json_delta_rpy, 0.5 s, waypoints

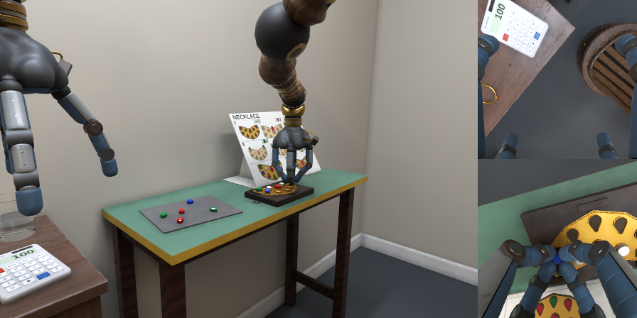R 683 -551 50, 0 -1 -100, 81 58 0, 13, tips 0 -17 178, 16 0 177, 0 16 177, -16 0 177. L 469 219 223, 0 0 -100, 0 -100 0, 195, tips 0 110 179, 110 0 179, 0 -110 179, -110 0 179. Camera -3 240 323, 76 -62 -20, -63 -78 0

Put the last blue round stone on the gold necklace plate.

{"right": {"position": {"x": -0.5, "y": -0.6, "z": -7.8}, "grip": 0.05, "thumb": {"thumb_x": 0.0, "thumb_y": 1.0, "thumb_z": -0.8}, "index": {"index_x": -2.9, "index_y": 0.5, "index_z": -1.3}, "middle": {"middle_x": 0.0, "middle_y": -2.0, "middle_z": -1.0}, "ring": {"ring_x": 2.3, "ring_y": -0.1, "ring_z": -1.3}}, "left": {"position": {"x": 0.2, "y": -0.1, "z": -0.1}, "rotation": {"roll": 0.0, "pitch": 0.1, "yaw": 0.0}}}
